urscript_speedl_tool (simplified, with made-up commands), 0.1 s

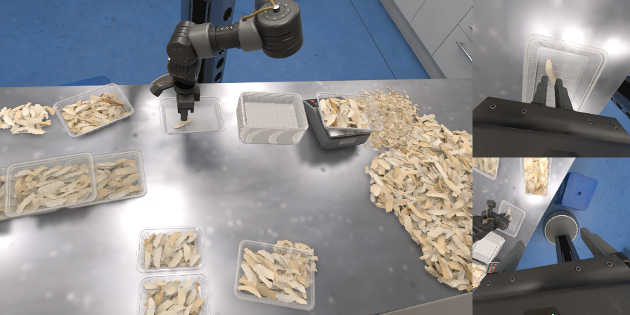R -249 474 860, 0 100 0, -82 0 57, 110. L -40 835 681, 0 100 0, -17 0 99, 15. Camera 892, 13 84 53, 99 -16 0

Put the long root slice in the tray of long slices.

right: speedl(in_tool([0.000, 0.000, 0.000, 0.00, 0.00, 0.00]), a=5)
right: rq_move(0)
left: speedl(in_tool([-0.003, 0.003, 0.045, 0.00, 0.00, -0.87]), a=5)
left: rq_move(170)
